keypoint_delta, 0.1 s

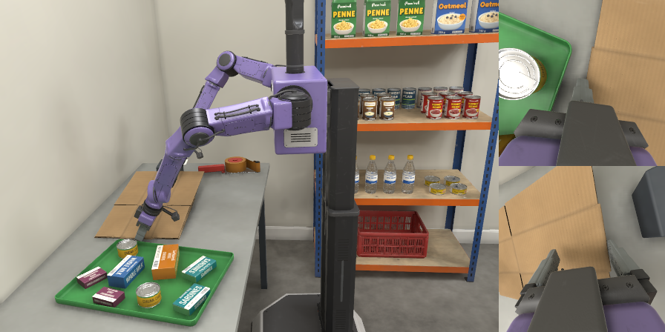R -380 679 1801, -49 87 -11, 12 19 97, 94. L -430 760 1365, -46 88 10, 10 -6 99, 0. Base. Camera 777, -2 35 94, 100 4 0

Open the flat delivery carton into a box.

R496443462502498495500502494 L500500493501496523500501514 B500500500
